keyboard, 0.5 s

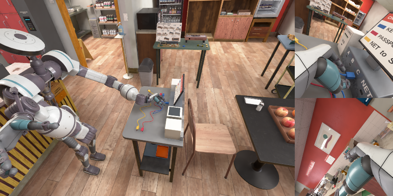R -346 351 231, 94 -3 -33, -33 -5 -94, 119, tips 21 -14 152, 30 130 154, 6 130 155. L 105 961 1051, 81 56 -19, -21 -3 -98, 15, tips 22 -34 153, 23 -84 155, 9 -54 92. Base. Camera 1023, -4 65 76, 100 6 0

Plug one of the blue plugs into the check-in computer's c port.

L> d13 f1 s2 i2 x1 thumb 0 -2 0 index 0 2 0
